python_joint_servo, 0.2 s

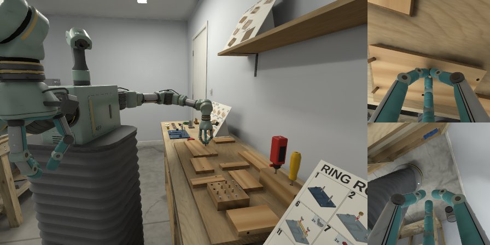R joints 23 102 10 129 -111 137 -63, 252 -418 315, 0 0 -100, -59 -81 0, 16, tips 0 -16 147, 14 8 146, -14 8 146. L joints 88 62 -99 79 -118 95 -36, 512 472 68, 0 0 -100, 91 -42 0, 4, tips 0 12 147, 7 -3 146, -9 -6 146. Torso joints 405. Base. Camera 558 -668 462, -16 96 -22, 99 17 -1
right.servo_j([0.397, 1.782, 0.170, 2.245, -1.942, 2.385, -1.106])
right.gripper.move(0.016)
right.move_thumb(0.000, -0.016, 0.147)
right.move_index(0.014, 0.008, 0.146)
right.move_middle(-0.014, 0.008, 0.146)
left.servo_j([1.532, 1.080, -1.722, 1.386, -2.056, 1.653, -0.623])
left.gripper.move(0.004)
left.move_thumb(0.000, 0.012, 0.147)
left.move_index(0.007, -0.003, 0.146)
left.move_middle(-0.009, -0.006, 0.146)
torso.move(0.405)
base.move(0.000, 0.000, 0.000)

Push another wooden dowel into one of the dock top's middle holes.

right.move_thumb(0.000, -0.016, 0.146)
left.gripper.move(0.000)
left.move_thumb(0.000, 0.009, 0.146)
left.move_index(0.006, -0.003, 0.146)
left.move_middle(-0.007, -0.004, 0.145)
